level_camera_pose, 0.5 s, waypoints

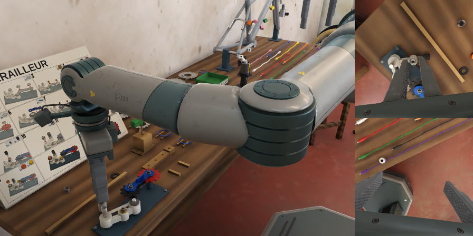R 605 314 1490, 0 100 0, 93 0 37, 128. L -166 477 570, 0 100 0, -41 0 91, 22. Base. Camera 1323, 0 46 89, 100 0 0
R651579622500600500593500537128 L459619392500600500459500591022 B500500500

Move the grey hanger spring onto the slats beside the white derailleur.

R651578622 L459619392500600500400500496022
